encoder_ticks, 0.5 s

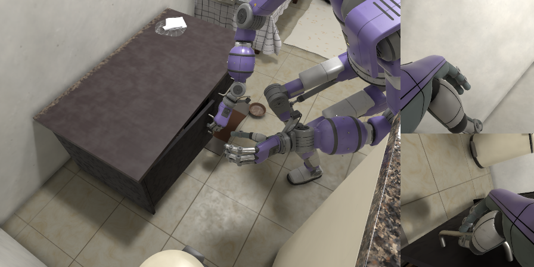R joints 68 31 -101 66 -47 -28 67, 422 -157 237, 43 -32 -85, 42 90 -12, 0, tips 15 39 124, 23 58 125, 5 49 123, -12 51 122. L joints 9 14 -5 119 59 18 22, 476 188 622, 84 -54 -10, -54 -79 -29, 55, tips 15 -11 124, 21 -82 126, 4 -82 125, -12 -82 122. Torso joints 163. Camera 673 608 1295, -14 -57 -81, -97 24 0
2821,2401,897,2794,1511,1734,2806,0,15,39,124,23,58,125,5,49,123,-12,51,122,2147,2211,1988,3398,2724,2253,2303,55,15,-11,124,21,-82,126,4,-82,125,-12,-82,122,163

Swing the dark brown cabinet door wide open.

2820,2313,864,2841,1773,1574,2671,0,20,74,106,20,36,115,5,46,121,-12,51,122,2157,2137,2065,3446,2662,1973,2155,23,15,-30,124,21,-64,126,4,-66,125,-12,-66,122,164
